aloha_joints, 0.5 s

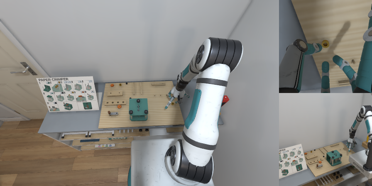R joints 16 39 111 0 29 -40, 529 -131 96, 0 0 -100, 91 42 0, 35, tips 0 -26 146, 112 -36 130, 15 21 146, -15 20 146, -111 -36 130. Torso joints 768. Base. Camera 16 183 905, 59 -3 -81, -5 -100 0
[0.274, 0.688, 1.946, 0.000, 0.504, -0.703, 0.22, 0.000, -0.026, 0.146, 0.112, -0.036, 0.130, 0.015, 0.021, 0.146, -0.015, 0.020, 0.146, -0.111, -0.036, 0.130, 0.768, 0.000, 0.000, 0.000]

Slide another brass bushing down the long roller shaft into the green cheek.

[0.273, 0.721, 1.937, 0.000, 0.481, -0.693, 0.23, 0.000, -0.027, 0.146, 0.112, -0.036, 0.130, 0.016, 0.022, 0.146, -0.016, 0.022, 0.147, -0.112, -0.037, 0.129, 0.768, 0.000, 0.000, 0.000]
